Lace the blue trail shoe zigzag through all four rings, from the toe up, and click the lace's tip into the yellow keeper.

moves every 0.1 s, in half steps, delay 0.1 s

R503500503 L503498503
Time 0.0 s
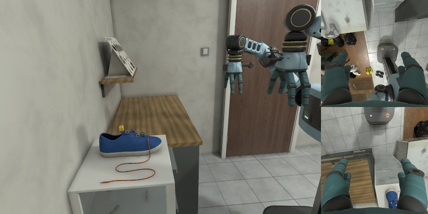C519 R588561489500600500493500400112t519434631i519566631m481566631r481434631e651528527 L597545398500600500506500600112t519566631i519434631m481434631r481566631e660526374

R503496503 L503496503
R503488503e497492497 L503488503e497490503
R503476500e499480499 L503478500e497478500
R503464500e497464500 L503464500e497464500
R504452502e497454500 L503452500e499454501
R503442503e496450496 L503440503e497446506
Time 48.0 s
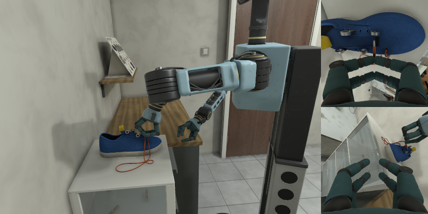C519 R525622481435531431441422520019t519482631i519518631m481518631r481482631e611566563 L478601446459589481590543509000t519505609i519494609m481495608r481505608e502530384

L493518513
L495510518501500501500
L497504523
L498502524
L498500524
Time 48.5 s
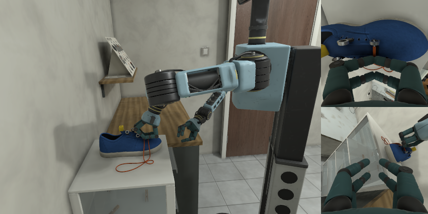C519 R525622481435531431441422520019t519482631i519518631m481518631r481482631e611566563 L476605450458589483589544509000t519505609i519494609m481495608r481505608e502532386

L498500521
L498500518
L500500511
hold
hold
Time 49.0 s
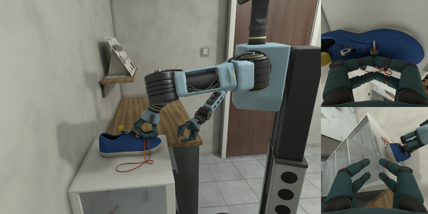C519 R525622481435531431441422520019t519482631i519518631m481518631r481482631e611566563 L475605454458589483589544509000t519505609i519494609m481495608r481505608e501532390

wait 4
Lt500497498i500506496m500505497r500495497
Lt500501500i500500499m500499500r500501500
Lt500508500i500492499m500492500r500509500
Lt500508500i500493500m500492500r500508500
Li500494500
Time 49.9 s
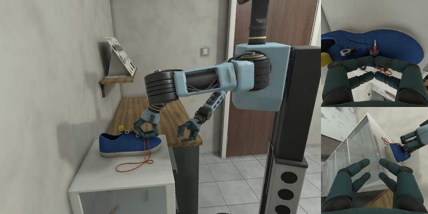C519 R525622481435531431441422520019t519482631i519518631m481518631r481482631e611566563 L475605454458589483589544509003t519510609i519490609m481490609r481510609e501532390

hold
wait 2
L503496500499498499500
L506490503494496497500
L505488511489492494500
L504490521479488490500
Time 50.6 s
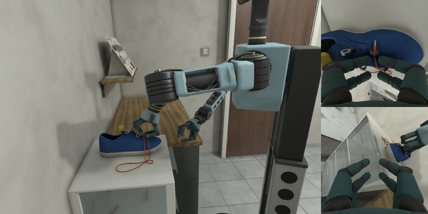C519 R525621481435531431441422520019t519482631i519518631m481518631r481482631e611566563 L476605454459589482590543509011t519514609i519486609m481486609r481514609e501532391

L502496528475484488500
L501502530473482487500
L500506523478484488500
L500508511485490493500
L500506503490494496500
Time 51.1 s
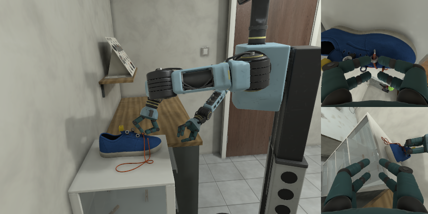C519 R525622481435531431441422521019t519482631i519518631m481518631r481482631e611566563 L476604459469588463592537513011t519514609i519486609m481486609r481514609e502533406

L500504497
hold
hold
hold
hold
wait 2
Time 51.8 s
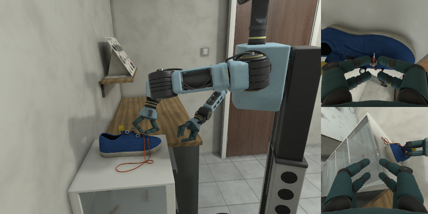C519 R525622481435531431441422520019t519482631i519518631m481518631r481482631e611566563 L476605459472587459592536513011t519514609i519486609m481486609r481514609e502534409

L502500496503502500500t500495500i500505500m500505500r500495500
L500500494506504500500
L500500494t500495500i500505500m500505500r500495500
Lt500495500i500505500m500505500r500495500
Lt500495500i500505500m500505500r500495500
Lt500499500i500501500m500501500r500499500
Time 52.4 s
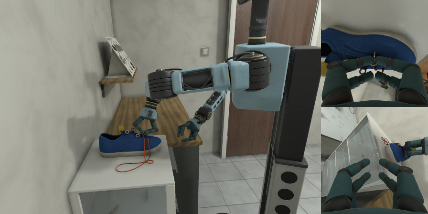C519 R525621481435531431441422520019t519482631i519518631m481518631r481482631e611566563 L475605459471588461592536513000t519508609i519491609m481491609r481508609e502534408

Lt500498498i500505497m500504497r500496497
Lt500496497i500506496m500506496r500494496
Li500507495m500506496
Lt500496497m500506496r500494496
Lt500496497i500507495m500506496r500493495
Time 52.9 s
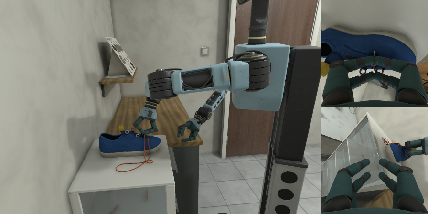C519 R525622481435531431441422520019t519482631i519518631m481518631r481482631e611566563 L475605459471588461592536513000t519505609i519493609m481494608r481506609e502534407

Lt500495497i500508494m500507495
hold
hold
L500500503497498500500t500495496i500509493r500492494
L498500510494498500500m500508494
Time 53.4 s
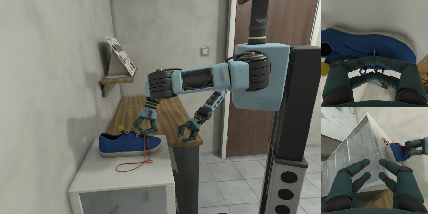C519 R525622481435531431441422520019t519482631i519518631m481518631r481482631e611566563 L475605459471588461592536513000t519505609i519493609m481494608r481505609e502534407

L497502514487498498500
L497502517484496498500
L497500514482496498500t500494496i500510493
L500498511482496498500
L501496510480496500500i500510492r500491493
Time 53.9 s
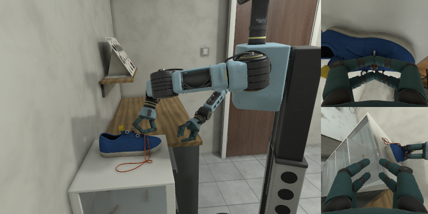C519 R525622481435531431441422520019t519482631i519518631m481518631r481482631e611566563 L474606461473584453593536512000t519505609i519493609m481494608r481505609e504535416

L501496510482496498500t500494495m500509493
L500496508484496498500
L500498508489498500500i500511491
hold
L501500501497500500500m500510493r500490492
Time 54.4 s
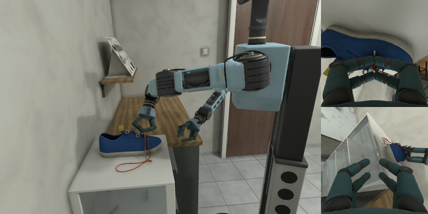C519 R525622481435531431441422521019t519482631i519518631m481518631r481482631e611566563 L474605464476578442593536510000t519505609i519493610m481494608r481505609e508537425

Lt500493495
hold
hold
Lm500510492
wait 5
L500498497
hold
hold
L502500496
hold
hold
L500500500
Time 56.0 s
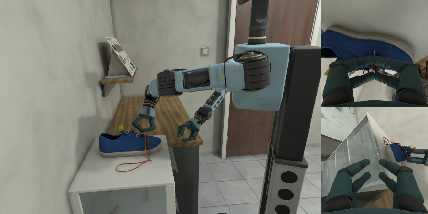C519 R525622481435531431441422521019t519482631i519518631m481518631r481482631e611566563 L474605464476577441593536510000t519505609i519493610m481495608r481505609e509538427

L497502503
L496504504
L497504506
L497504508
L497502511
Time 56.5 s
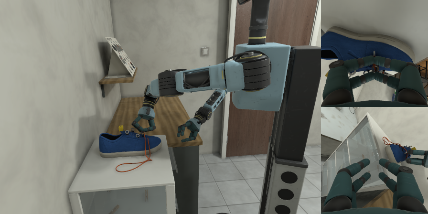C519 R525621481435531431441422520019t519482631i519518631m481518631r481482631e611566563 L473606465476577441593536510000t519505609i519493610m481495608r481505608e510538428

L498500516
L504498518501504499500
L516502523506510494500
L529506530510518487500
L540512536516526482500
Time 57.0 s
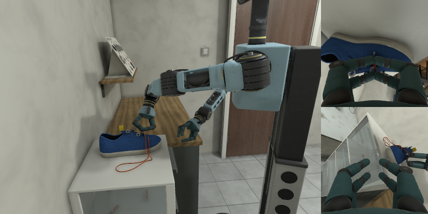C519 R525621481435531431441422520019t519482631i519518631m481518631r481482631e611566563 L474606469476579443594534507000t519505609i519493610m481495608r481505608e512539432

L550514541519532479500
L556516544520534478500
L556516544520536475500
L556518544520536475500
L553520541520536475500
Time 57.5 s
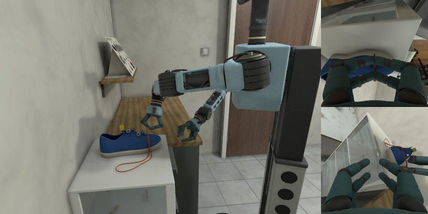C519 R525621481435531431441422521019t519482631i519518631m481518631r481482631e611566563 L484610479478589460597519488000t519505609i519493610m481495608r481505608e510538429

L549524536522534476500
L542528529520534475500
L536532523520534475500
L531532520519534476500
L522534512519530479500
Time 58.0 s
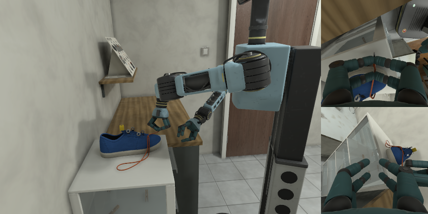C519 R525622481435531431441422521019t519482631i519518631m481518631r481482631e611566563 L494616487486596478594505465000t519505609i519493610m481495608r481505608e509541426

L513534502516526482500
L500532489512518489500
L489528477
L485522476
L486514477
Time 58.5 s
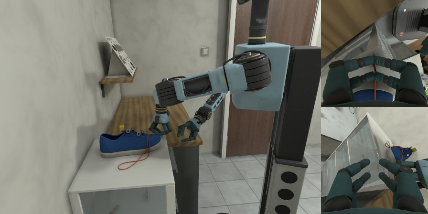C519 R525622481435531431441422521019t519482631i519518631m481518631r481482631e611566563 L495623486493599487588500452000t519505609i519493610m481495608r481505608e508545421

L492508486
hold
hold
hold
L499500484
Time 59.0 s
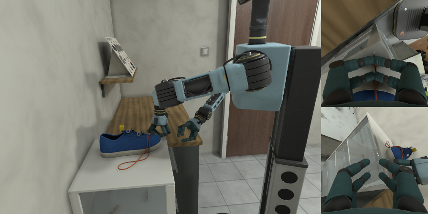C519 R525621481435531431441422521019t519482631i519518631m481518631r481482631e611566563 L493624485493599488588500452000t519505609i519493609m481495608r481505608e507545419

L498498472
L498498463
L498496460
L499496462
L499496462
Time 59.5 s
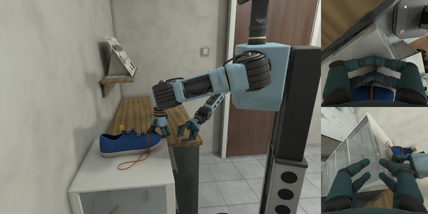C519 R525622481435531431441422520019t519482631i519518631m481518631r481482631e611566563 L493624479493599488588500452000t519505609i519493610m481495608r481505608e506545414

L497498462
L498498463
L498498472
L499498484
L503496511
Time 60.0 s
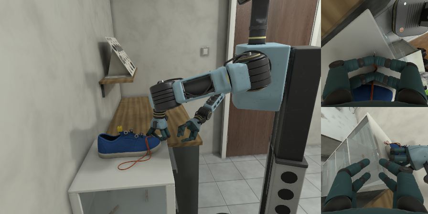C519 R525621481435531431441422521019t519482631i519518631m481518631r481482631e611566563 L492624473493599488588501452000t519505609i519493610m481495608r481505608e504544408

L506494535
L510494551
L510496554
L507500548
L505504540
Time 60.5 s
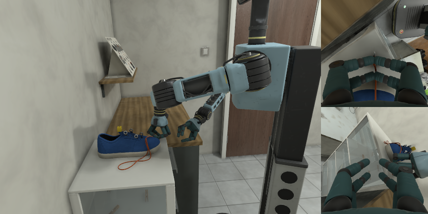C519 R525622481435531431441422521019t519482631i519518631m481518631r481482631e611566563 L493623481493599487588500452000t519505609i519493610m481495608r481505608e505544414

L500506523
L497508506
hold
hold
hold
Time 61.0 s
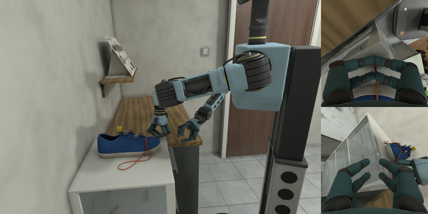C519 R525621481435531431441422521019t519482631i519518631m481518631r481482631e611566563 L493624485493599488588500452000t519505609i519493610m481495608r481505608e507545419

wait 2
L496502490
L495502486
L493502484
L495502486
hold
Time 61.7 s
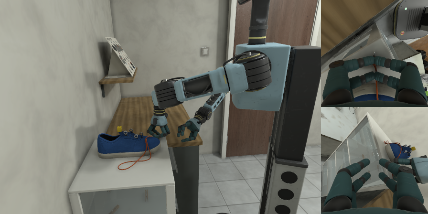C519 R525622481435531431441422521019t519482631i519518631m481518631r481482631e611566563 L492624483493599488588500452000t519505609i519493609m481495608r481505608e507545418

hold
hold
L500500497500500500500
hold
hold
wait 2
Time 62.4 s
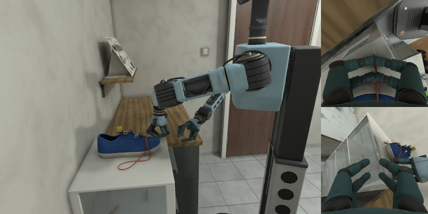C519 R525621481435531431441422521019t519482631i519518631m481518631r481482631e611566563 L492624483493599488588500452000t519505609i519493610m481495608r481505608e507545418

hold
Lm500509492r500491492
Lt500494495
Lt500495495i500510491m500508493r500492493
L501498499t500498498i500505496m500502497r500498497
Lt500503501i500498500m500495501r500504501
L501498499t500510501i500491500m500489501r500512501
hold
Lt500506500r500507500
Lm500498500
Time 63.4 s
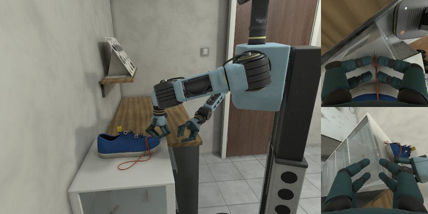C519 R525621481435531431441422521019t519482631i519518631m481518631r481482631e611566563 L492624483493599488588500452009t519513609i519487609m481486609r481514609e507545418

L500500492503500497500i500499500r500499500
L496498484507500496500m500501500r500499500
L492498477509500495500t500499500i500501500
L489500474509500495500m500501500
L489502474r500499500
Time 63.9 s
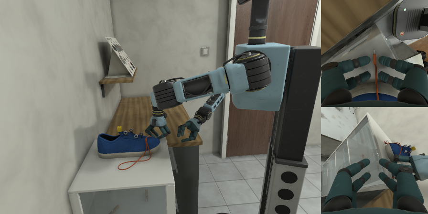C519 R525622481435531431441422521019t519482631i519518631m481518631r481482631e611566563 L491624481495599491588500452014t519515609i519485609m481485609r481515609e506545414

L491502479m500501500
L495502486m500501500r500499500
hold
L502500496
hold
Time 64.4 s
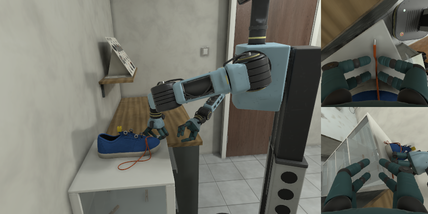C519 R525621481435531431441422520019t519482631i519518631m481518631r481482631e611566563 L489624478497600493588500452012t519514609i519486609m481486609r481514609e505545410

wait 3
L504500499503496500500t500495500i500505500m500505500r500495500
L507500502503494500500
L506502500503494500500t500495500i500505500m500505500r500495500
Lt500495500i500505500m500505500r500495500
L501500499t500495500i500505500m500505500r500495500
